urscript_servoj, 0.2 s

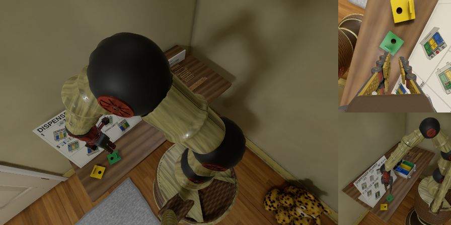R joints -34 0 35 111 -2 35 -82, 387 232 104, -1 -3 -100, 89 45 -2, 20. Torso joints 206. Base. Camera 24 150 860, 37 -32 -87, -66 -75 0
servoj([-0.5877, -0.0029, 0.6077, 1.9405, -0.0306, 0.6124, -1.4276])
rq_move(216)
set_torso([0.206])
set_base([0.000, 0.000, 0.0000])

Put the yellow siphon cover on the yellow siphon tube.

servoj([-0.7164, 0.0613, 0.6105, 1.8764, -0.0100, 0.5954, -1.4118])
set_base([0.000, 0.000, 0.0001])
